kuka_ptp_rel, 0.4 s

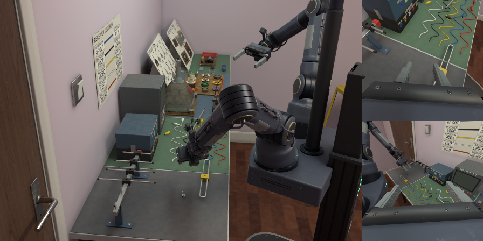R joints 53 14 14 103 46 90 47, 384 -280 358, 24 93 -28, 97 -23 7, 110. L joints 85 37 52 133 2 7 85, 367 261 116, 49 -47 -73, -70 -72 0, 50. Torso joints 533. Base. Camera -322 1420 958, 47 -76 -45, -85 -53 1

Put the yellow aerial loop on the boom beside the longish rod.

L: PTP_REL {A1 -4.03, A2 6.23, A3 -6.41, A4 0.87, A5 -7.35, A6 3.56, A7 -7.84}
L: GRIP(52.6)
